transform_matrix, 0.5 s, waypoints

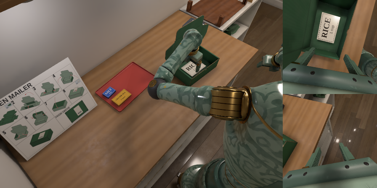R 499 -97 142, 52 -3 -86, -8 -100 -1, 60. L 478 302 131, 16 -12 -98, -66 -75 -2, 95. Base. Camera -364 469 989, 58 7 -81, 11 -99 0
right matrix: 0.854 -0.076 0.515 0.499 -0.070 -0.997 -0.032 -0.097 0.516 -0.009 -0.856 0.142; gripper: 0.060
left matrix: 0.735 -0.658 0.163 0.478 -0.647 -0.753 -0.120 0.302 0.202 -0.017 -0.979 0.131; gripper: 0.095
base: 0.000 0.000 0.000

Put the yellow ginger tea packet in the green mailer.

left matrix: 0.768 -0.625 0.142 0.384 -0.616 -0.781 -0.107 0.421 0.178 -0.005 -0.984 0.129; gripper: 0.087
